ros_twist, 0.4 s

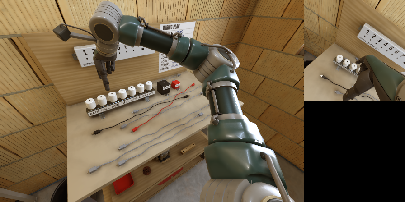R 562 -104 257, -8 15 -99, 100 -3 -9, 72, tips 15 -12 123, 16 105 124, 6 43 74, -10 40 66, -21 39 60. Base. Head -33 41. Camera 125 -49 498, 64 -41 -65, -54 -84 0

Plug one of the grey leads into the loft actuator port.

twist: {linear: {x: -0.021, y: -0.007, z: -0.012}, angular: {x: 0.01, y: 0.12, z: -0.08}}
gripper: {position: 0.072}
thumb: {thumb_x: 0.000, thumb_y: 0.000, thumb_z: 0.000}
index: {index_x: 0.000, index_y: 0.000, index_z: 0.000}
middle: {middle_x: 0.000, middle_y: 0.000, middle_z: 0.000}
ring: {ring_x: 0.000, ring_y: 0.000, ring_z: 0.000}
little: {little_x: 0.000, little_y: 0.000, little_z: 0.000}
cmd_vel: {linear: {x: 0.000, y: 0.000}, angular: {z: 0.000}}
head: {pan: 0.00, tilt: 0.00}
